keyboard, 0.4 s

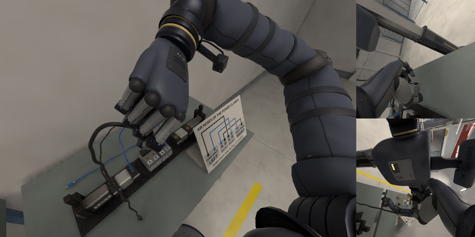R -64 162 122, -65 72 -25, 27 -8 -96, 2, tips 17 34 106, 18 58 108, 7 45 63, -10 43 56, -22 41 51. L -340 589 -60, 25 89 37, -94 14 31, 16, tips 17 -25 106, 17 -69 107, 7 -44 74, -10 -40 66, -21 -39 59. Base. Camera 746, 0 71 70, 100 0 0

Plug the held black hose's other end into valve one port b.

R> x2 B -8 0 -5.3
